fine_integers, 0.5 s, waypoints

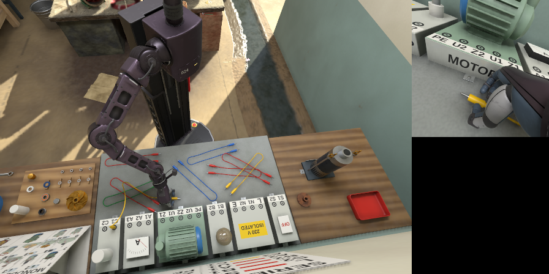R 411 -385 8, 26 26 -93, 71 -70 0, 12, tips 14 21 91, 14 56 92, 5 37 63, -8 34 55, -18 33 50. Base. Camera 623 -422 1026, -31 34 -89, 69 72 3
41096,-38513,795,-27220,-11376,-5162,1236,1417,2133,9076,1434,5606,9152,529,3653,6256,-818,3379,5518,-1790,3279,5009,0,0,0

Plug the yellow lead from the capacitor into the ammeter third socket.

41147,-38366,-173,-27199,-11407,-5182,309,1506,2681,9081,1592,4672,9164,546,3660,6244,-812,3438,5579,-1768,3292,4989,-23,-35,-2
